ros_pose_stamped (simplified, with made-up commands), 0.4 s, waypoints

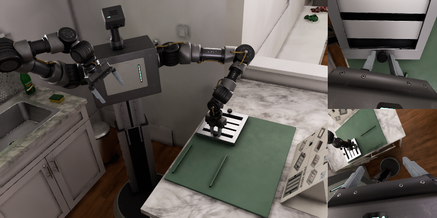R 312 -83 510, 22 38 -90, 53 -82 -22, 110. L 274 427 61, 0 0 -100, 85 52 0, 37. Base. Camera 1426 -111 1184, -79 18 -59, 28 95 -10
right_pose: {position: {x: 0.3116, y: -0.0834, z: 0.5100}, orientation: {x: -0.941, y: -0.255, z: -0.158, w: 0.158}}
right_gripper: {position: 0.1100}
left_pose: {position: {x: 0.2738, y: 0.4273, z: 0.0610}, orientation: {x: 0.489, y: 0.872, z: 0.001, w: 0.002}}
left_gripper: {position: 0.0371}
base: {forward: 0.0000, left: 0.0000, turn_left: 0.000}

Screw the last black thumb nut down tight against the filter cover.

right_pose: {position: {x: 0.3116, y: -0.0834, z: 0.5101}, orientation: {x: -0.941, y: -0.255, z: -0.158, w: 0.158}}
left_pose: {position: {x: 0.2738, y: 0.4268, z: 0.0615}, orientation: {x: 0.049, y: 0.999, z: 0.000, w: 0.002}}
